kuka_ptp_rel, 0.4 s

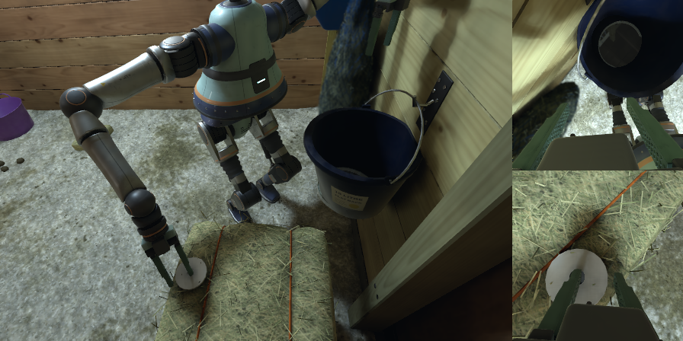R joints 88 86 -123 89 -107 23 -154, 447 -556 738, 55 -10 -83, -16 -99 1, 45. L joints 138 47 -115 97 123 -98 46, 407 244 1079, 0 0 -100, 0 -100 0, 80. Torso joints 274. Camera 783 -495 1396, -56 37 -74, 62 78 -8

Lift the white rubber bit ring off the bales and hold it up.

R: GRIP(25.7)
